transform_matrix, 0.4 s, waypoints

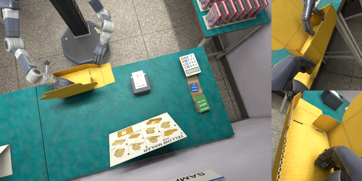R 625 -62 797, 1 0 -100, 40 92 1, 69, tips 15 3 124, 21 88 125, 4 88 125, -13 90 122, -28 91 108. L 478 205 815, 9 -10 -99, -70 71 -13, 96, tips 15 16 121, 21 -110 122, 4 -110 123, -12 -111 120, -28 -108 100. Base. Camera 1005 339 1937, -19 4 -98, 25 97 0
right matrix: -0.917 0.399 0.010 0.625 0.399 0.917 0.002 -0.062 -0.009 0.006 -1.000 0.797; gripper: 0.069; thumb: 0.015 0.003 0.124; index: 0.021 0.088 0.125; middle: 0.004 0.088 0.125; ring: -0.013 0.090 0.122; little: -0.028 0.091 0.108
left matrix: -0.713 -0.695 0.090 0.478 -0.701 0.706 -0.099 0.205 0.005 -0.133 -0.991 0.815; gripper: 0.096; thumb: 0.015 0.016 0.121; index: 0.021 -0.110 0.122; middle: 0.004 -0.110 0.123; ring: -0.012 -0.111 0.120; little: -0.028 -0.108 0.100
base: 0.000 0.000 0.000

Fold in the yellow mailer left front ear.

right matrix: -0.918 0.397 -0.006 0.624 0.397 0.918 -0.019 -0.064 -0.002 -0.020 -1.000 0.780; gripper: 0.071; thumb: 0.015 0.004 0.124; index: 0.022 0.090 0.125; middle: 0.004 0.091 0.126
left matrix: -0.731 -0.681 0.040 0.528 -0.682 0.730 -0.041 0.193 -0.002 -0.057 -0.998 0.821; index: 0.021 -0.109 0.122; middle: 0.004 -0.111 0.123
